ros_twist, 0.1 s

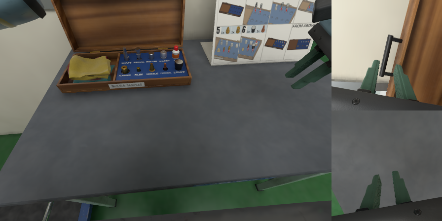R 461 -323 142, 18 8 -98, 98 -1 18, 22. L 790 117 272, 95 -17 -28, -28 -1 -96, 27. Base. Head -4 53. Camera 231 -5 354, 60 -4 -80, -7 -100 0

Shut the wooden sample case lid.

right_twist: {linear: {x: 0.000, y: 0.000, z: 0.000}, angular: {x: 0.00, y: 0.00, z: 0.00}}
right_gripper: {position: 0.022}
left_twist: {linear: {x: 0.040, y: -0.014, z: -0.015}, angular: {x: 0.00, y: 0.00, z: 0.00}}
left_gripper: {position: 0.027}
cmd_vel: {linear: {x: 0.000, y: 0.000}, angular: {z: 0.00}}
head: {pan: 0.00, tilt: 0.00}
